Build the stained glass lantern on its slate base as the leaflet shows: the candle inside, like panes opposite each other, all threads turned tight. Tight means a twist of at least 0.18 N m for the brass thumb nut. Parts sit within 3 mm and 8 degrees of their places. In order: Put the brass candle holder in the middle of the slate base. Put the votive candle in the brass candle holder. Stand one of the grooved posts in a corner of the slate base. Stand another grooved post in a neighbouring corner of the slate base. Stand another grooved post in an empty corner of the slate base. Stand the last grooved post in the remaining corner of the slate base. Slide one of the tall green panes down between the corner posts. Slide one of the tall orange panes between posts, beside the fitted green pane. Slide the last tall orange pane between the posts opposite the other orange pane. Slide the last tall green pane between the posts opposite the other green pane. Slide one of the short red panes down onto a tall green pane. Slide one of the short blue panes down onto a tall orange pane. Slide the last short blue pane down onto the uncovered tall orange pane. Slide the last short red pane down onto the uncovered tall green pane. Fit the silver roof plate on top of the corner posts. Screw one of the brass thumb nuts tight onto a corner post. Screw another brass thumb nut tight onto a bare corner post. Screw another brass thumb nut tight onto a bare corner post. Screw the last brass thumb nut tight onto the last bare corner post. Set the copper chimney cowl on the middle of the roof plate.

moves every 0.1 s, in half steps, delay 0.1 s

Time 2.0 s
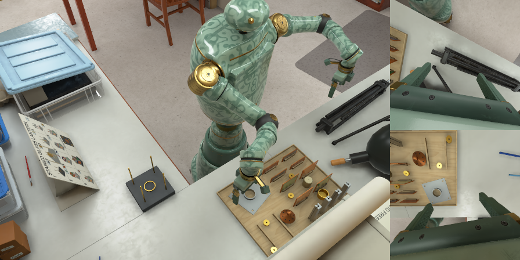C550 R538778404500600499432499427110e563751465 L663781544500600499568501573110e651734615

hold
L500488500
L500468500
L500442500
R498498501 L498418501
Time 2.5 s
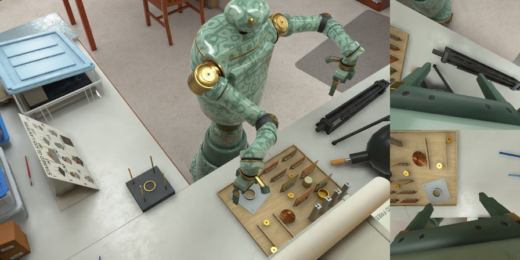C550 R538778403500600499432499427110e563751465 L663774544500600499568501573110e651731615

L498406501
L500404500
L500420500
L499442498
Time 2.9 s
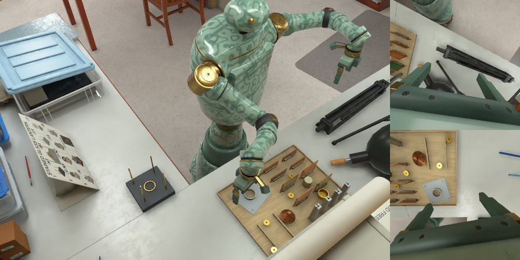C550 R538778404500600499432499427110e563751465 L663755544501600499568501573110e654723613

L499468498
L500488500
hold
hold
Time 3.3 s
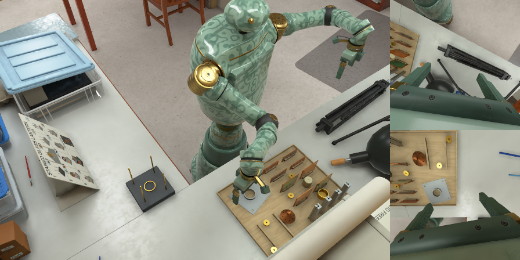C550 R538778404500600499432499427110e563751465 L663751544500600499568501573110e654721612

hold
B500500498
B500499493
B499498486
B498497479
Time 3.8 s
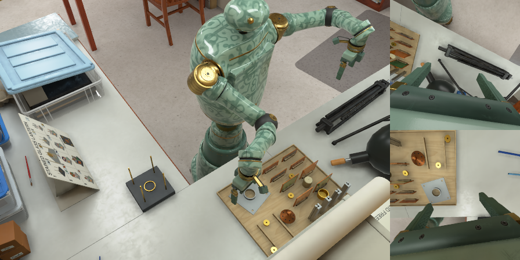C550 R534777403500600499430499428110e561751465 L663751541500600499570501572110e655721609

B498496472
B498496466
B497495459
B497494452
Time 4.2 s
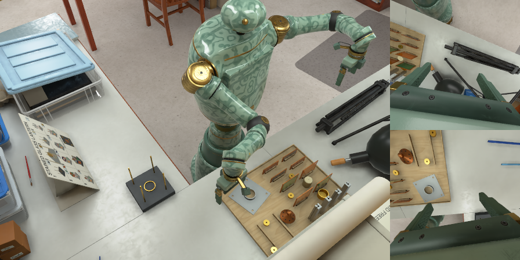C550 R518778403500600499423499436110e551751462 L660751527500600499577501564110e659721596

B496493447
L497498499 B496493442
B496492436
B495491431
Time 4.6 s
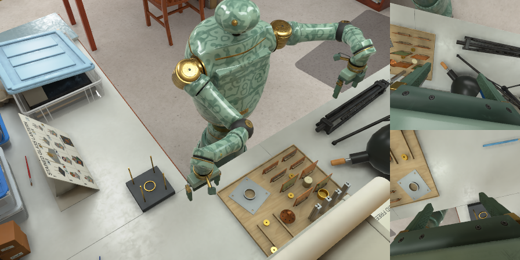C550 R490777407500600499413499450110e532751458 L651751504500600499587501550110e662721572

B494491428
B494491425
B495490420
B495490419
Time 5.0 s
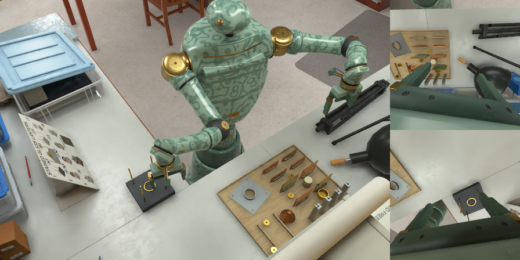C550 R455777419500600499404499471110e508751460 L634751478500600499596501529110e660721541

B494489417
B494489416
B493489415
B493490415
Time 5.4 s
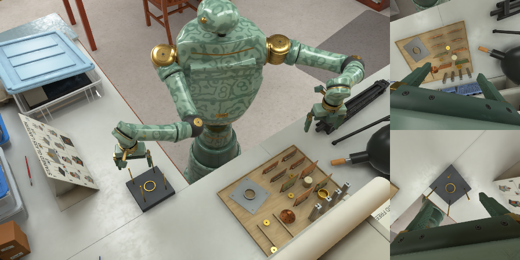C550 R420778441499600500400499496110e482751467 L608751453499600499600501504110e650721508

B494490416
B494490417
B494490418
B495490421
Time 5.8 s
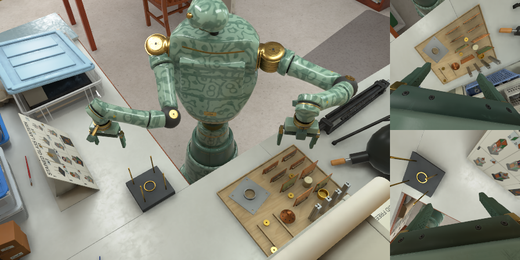C550 R393778471499600500402499521110e459751481 L578751436499600500598501479110e631721478

B495490425
B495491428
B495491432
B495492436
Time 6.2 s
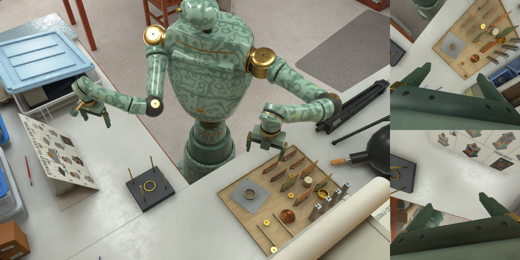C550 R375778502499600500409499542110e442751497 L548751427499600500591501458110e610721457

B496493442
B496493447
B497494453
B497495459
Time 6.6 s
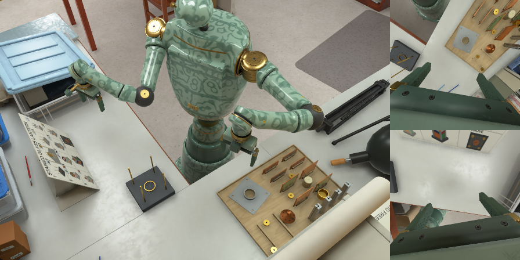C550 R367778527499600500417499556110e432751512 L525751425499600500583501444110e591721445

B498495465
B498496472
B499498479
B499498486
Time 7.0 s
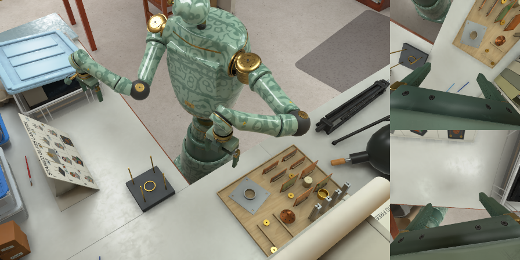C550 R364778541499600500422500563110e428751520 L513751426499600500578500437110e580721439

hold
hold
hold
hold
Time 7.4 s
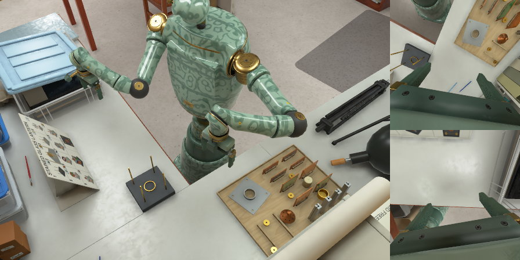C550 R364778543499600500423499564110e427751521 L512751426499600500577501436110e579721439

hold
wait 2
L500500500
L501500497498498501500
L498502494498494504500
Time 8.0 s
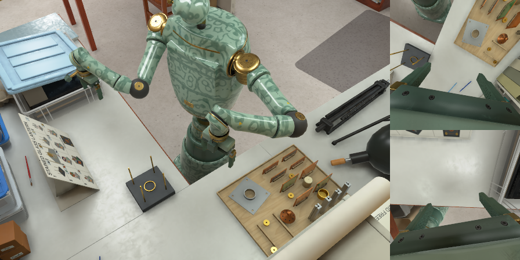C550 R364778543499600500423499564110e427751521 L512751426499600499577501437110e579721439

L499504491496492505500
L497504485494490506500e513494506
L497504481492488510500e514492507
L495504474489488512500e518496509
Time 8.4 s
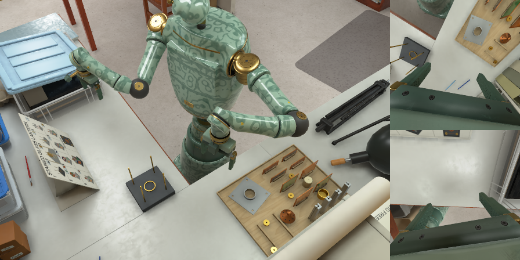C550 R364778543499600500423499564110e427751521 L511752422494600495582503443110e581720440

L494504470487488513500e522496512
L493502464485486517500e523496513
L492500455480486521500e524498515
L492498445476488521500e524496515
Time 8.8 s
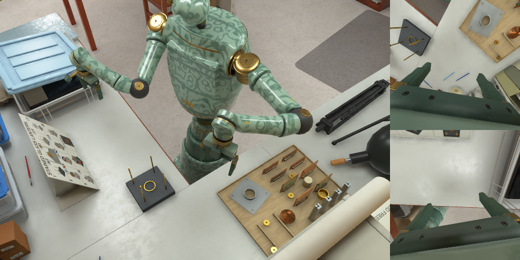C550 R364778543499600500423499564110e427751521 L509753414483597483587507451110e586720442

L492492438471490522500e528492517
L492482431465494523500e527492518
L496474426458498523500e532492522
L498464422452500522500e532490522
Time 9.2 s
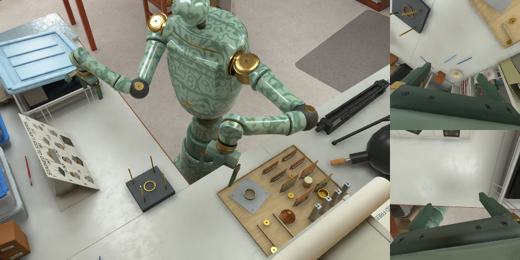C550 R364778543499600500423499564110e427751521 L507750400469586460588509453110e591718446

L501452422448506520500
L503440426443512519500
L504430435438516515500
L503420447433522508500
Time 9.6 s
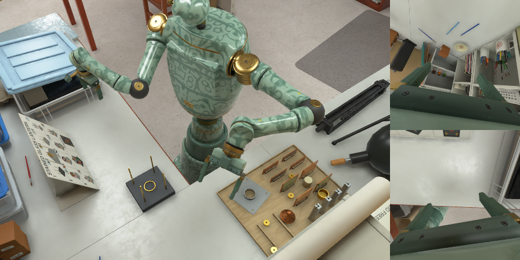C550 R364778543499600500423499564110e427751521 L508738384455559433583500445110e597716451

L502416463430530503500
L499416481428534497500
L500420500426538489500
L503428515427540484500
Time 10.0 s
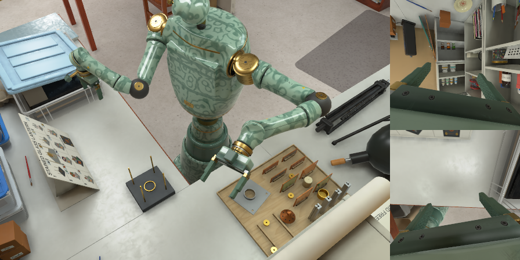C550 R364778543499600500423499564110e427751521 L508721379438522424568466435110e604713458

L510438522428540476500
L519454526431538469500
L531474528436538461500
L540496531441536455500e524480539
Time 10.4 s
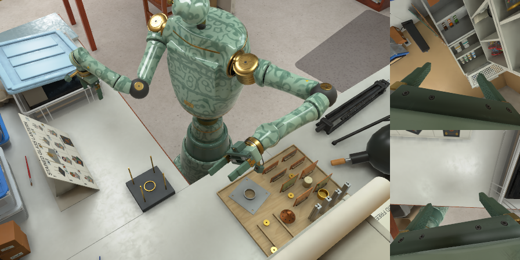C550 R364778543499600500423499564110e427751521 L512711384421503439537423448110e609708466

L548520535450536450500e520482537
L558542536457536442500e521486539
L573560533465532437500e518482538
L594572529476528435500e516480538
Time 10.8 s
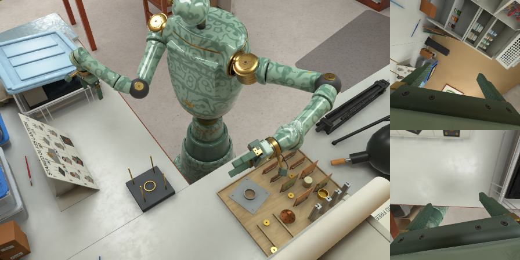C550 R364777543499600500423499564110e427751521 L524719391412521457489404475110e614705474

L615578524486522432500e514480539
L633578519494516434500e512482535
L649572521502512434500e510478537
L658564527508506437500e508480533
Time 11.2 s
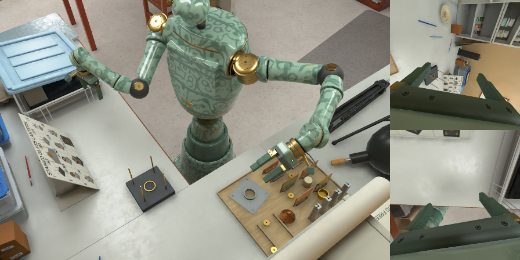C550 R364777543499600500423499564110e427751521 L552736396426558466443419486110e617701483

L661552532516500441500e508484533
L661540539519496446500e506484530
L658530546522492450500e504484531
L650520552525488455500e502484525
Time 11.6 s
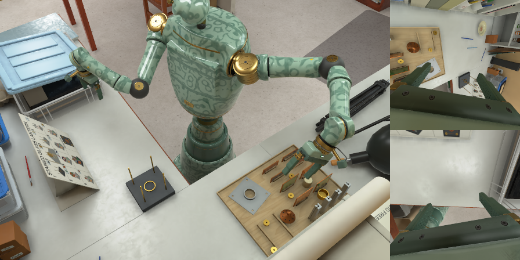C550 R364778543499600500423499564110e427751521 L586746404457586474416451476110e618698490

L639510557525486459500e502486525
L625502558524484464500e501486523
L609496559522484471500e501488523
L594492555521484474500e501490519
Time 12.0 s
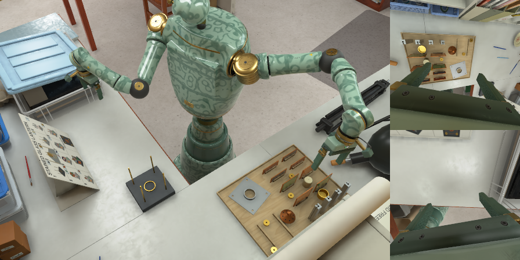C550 R364778543499600500423499564110e427751521 L613747416483597486411478460110e619695496

L579492550519484478500e500490514
L566490545515486483500e501494512
L552490538513488487500e499494510
L537492530511490491500e499494506
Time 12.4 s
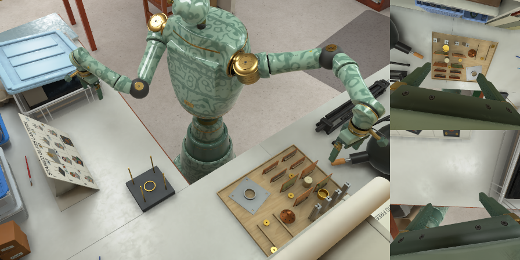C550 R364778543499600500423499564110e427751521 L628745426496600496414495449110e619694499

L526494521507492493500e499494506
L515496512e499496503
L506498506502498499500e500498500
Le501502497
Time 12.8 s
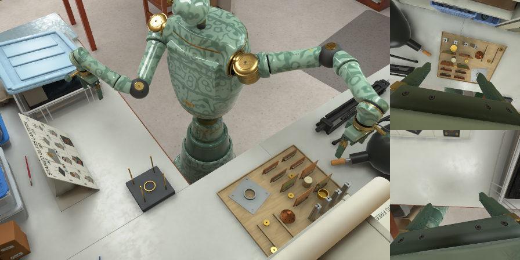C550 R364778543499600500423499564110e427751521 L632744429500600500416500446110e619693500

hold
hold
hold
hold
L498520501500500500460
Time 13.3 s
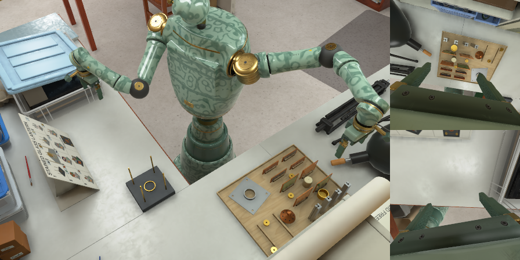C550 R364777543499600500423499564110e427751521 L632744429500600500416500446110e619693500

L498544501500500500460
L500576500500500500464
L501604502
L500622500499502498500e512562499
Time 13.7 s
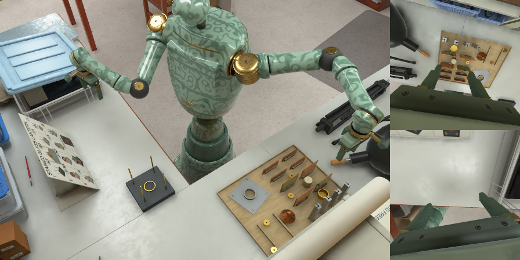C550 R364778543499600500423499564110e427751521 L632760429500600500416500446062e621700500

L500628500e509564492
L498630501e505560489
L499630503e502560482
L501630502e498560479
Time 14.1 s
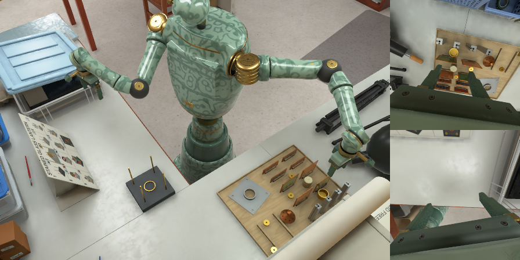C550 R364777543499600500423499564110e427751521 L631789428500600500416500446062e622714497

L501630502e495560474
L501614502e493554476
Re501500497 L501594502e491548479
L502564503
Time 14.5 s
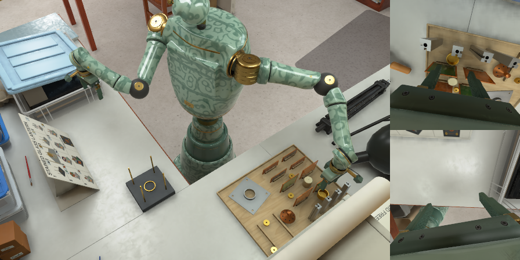C550 R364778543499600500423499564110e427751521 L632814429500600500416500446062e620726492

L501538502
L501520502
L502510499
L503504501
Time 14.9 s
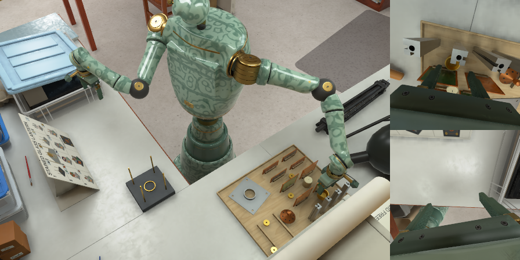C550 R364778543499600500423499564110e427751521 L632820429500600500416500446062e620729490

L501502502
hold
hold
hold
L502514503
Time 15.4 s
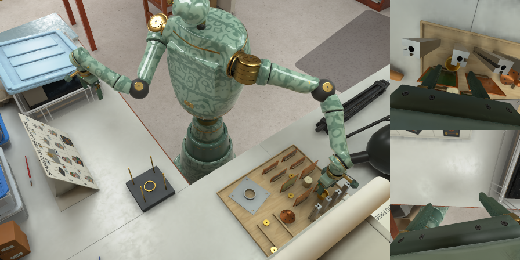C550 R364778543499600500423499564110e427751521 L632820429500600500416500446062e620729490

L506530506
L506544506500498500500
L505552504e488536489
L502546503
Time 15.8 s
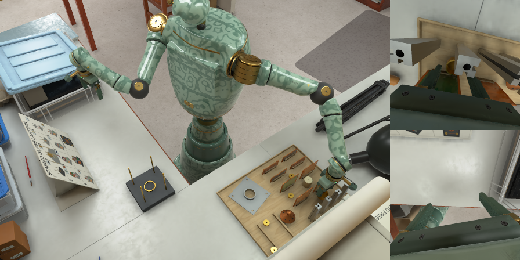C550 R364777543499600500423499564110e427751521 L633829430500600500416500445062e618734488

L501532502
L501514502
hold
hold
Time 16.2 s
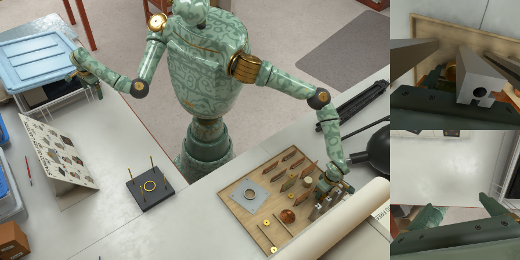C550 R364778543499600500423499564110e427751521 L633834430500600500416500445062e617737487

L500500500
L500500500500500500460
L500500500500500500460
L500498500500500500460
L500498500500500500490
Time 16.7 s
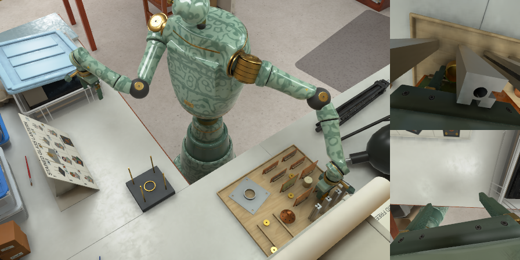C550 R364778543499600500423499564110e427751521 L633834430500600500416500445045e617737487

L500500500500500500490
L500500500500500500490
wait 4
L501478502
L501454502
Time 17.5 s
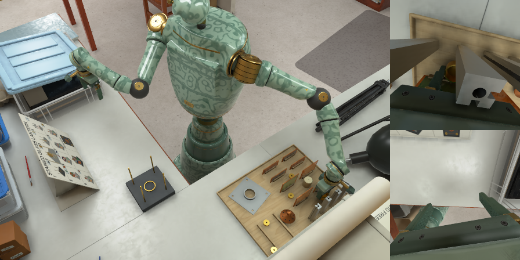C550 R364778543499600500423499564110e427751521 L633832430500600500416500445045e617736488

L499424503e518454527
L496398501e519444535
L479384502
L461384502
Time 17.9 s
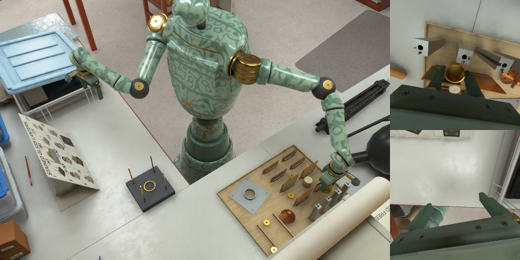C550 R364777543499600500423499564110e427751521 L632812430501600499416500445045e621724494

L428402504501500502500
L398428506e504470521
L379456506e501490509
L372478506
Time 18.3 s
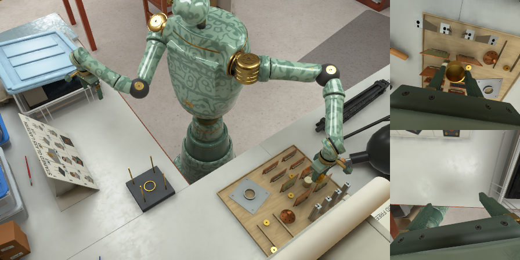C550 R364778543499600500423499564110e427751521 L612796431501600499416500445045e622716499

L366488508
L366490508
L366490508e491510451
L366490508e486514440
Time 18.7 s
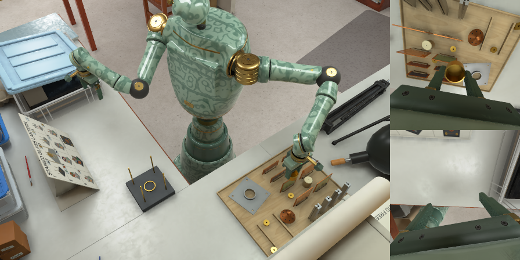C550 R364777543499600500423499564110e427751521 L584793433501600500416501445045e621716491

L366490508499498503500e478512428
L367492509e468512416
L366490508e457508404
L369490508e443502396
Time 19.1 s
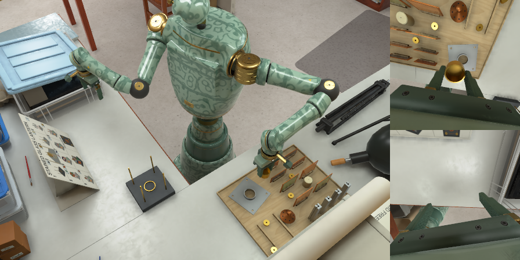C550 R364778543499600500423499564110e427751521 L555792435500600500417500445045e614718473

L369490508
L369490508
L366490508
L366490508e388488404
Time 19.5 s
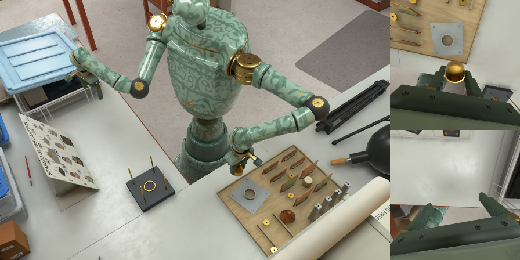C550 R364777543499600500423499564110e427751521 L527790436500600500417500444045e596718450

L366492508
L369490506
L369490508
L367490507
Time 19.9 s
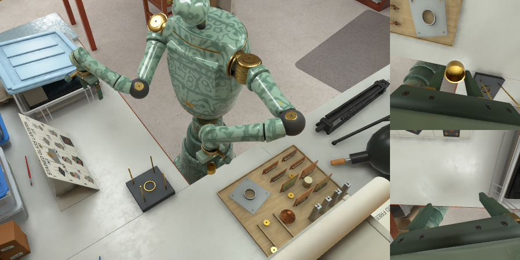C550 R364778543499600500423499564110e427751521 L499788438500600500417500445045e569716435

L367490507
L366490508
L366490508
L367490507
